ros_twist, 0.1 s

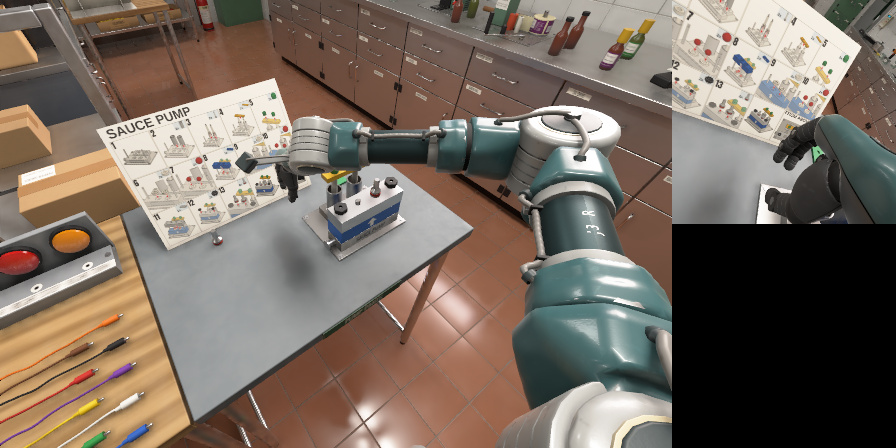R 627 -135 1010, 9 6 -99, 100 -5 8, 28, tips 15 25 124, 24 68 126, 6 68 125, -10 40 65, -22 39 59. Base. Head -23 49. Camera 126 -35 1470, 61 -26 -75, -39 -92 0

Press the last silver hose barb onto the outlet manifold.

twist: {linear: {x: 0.061, y: 0.205, z: -0.091}, angular: {x: -0.08, y: 0.11, z: 0.01}}
gripper: {position: 0.028}
thumb: {thumb_x: 0.000, thumb_y: 0.000, thumb_z: 0.000}
index: {index_x: 0.000, index_y: 0.000, index_z: 0.000}
middle: {middle_x: 0.000, middle_y: 0.000, middle_z: 0.000}
ring: {ring_x: 0.000, ring_y: 0.000, ring_z: 0.000}
little: {little_x: 0.000, little_y: 0.000, little_z: 0.000}
cmd_vel: {linear: {x: 0.000, y: 0.000}, angular: {z: 0.00}}
head: {pan: 0.00, tilt: 0.00}
